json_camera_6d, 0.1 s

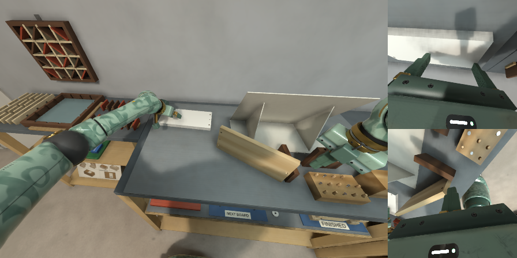R 362 103 411, -15 61 78, 56 70 -45, 0. L -125 -81 747, 25 12 96, -92 -28 28, 100. Base. Head 5 46. Camera 527, 0 -70 -72
{"right": {"position": [0.362, 0.103, 0.411], "rotation": [0.814, -0.371, 0.447, 0.562, 0.697, -0.446], "gripper": 0.000}, "left": {"position": [-0.125, -0.081, 0.747], "rotation": [-0.302, 0.953, -0.038, -0.919, -0.281, 0.277], "gripper": 0.100}, "base": [0.000, 0.000, 0.000], "head": [0.081, 0.798]}

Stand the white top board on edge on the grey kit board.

{"right": {"position": [0.362, 0.103, 0.411], "rotation": [0.814, -0.370, 0.447, 0.562, 0.697, -0.446], "gripper": 0.000}, "left": {"position": [-0.125, -0.074, 0.754], "rotation": [-0.302, 0.952, -0.037, -0.919, -0.281, 0.277], "gripper": 0.100}, "base": [0.000, 0.000, 0.000], "head": [0.081, 0.798]}
